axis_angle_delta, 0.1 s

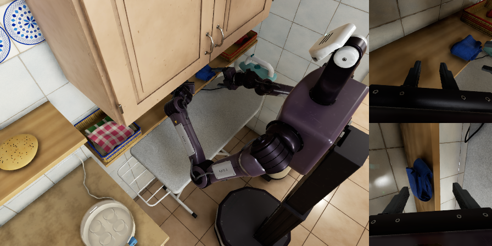R 565 -171 1155, 89 4 -46, -46 -2 -89, 85. L 631 28 1221, 60 -62 -50, -72 -70 0, 35. Base. Camera -3 674 2140, 41 -42 -81, -73 -68 -2

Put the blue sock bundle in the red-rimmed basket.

right position: 1.4 0.6 -1.0; rotation: -0.02 -0.81 -0.59 4.2; gripper: 9.6
left position: 0.1 0.1 0.0; rotation: -1.00 0.00 -0.07 0.1
base: 0.0 0.0 0.0
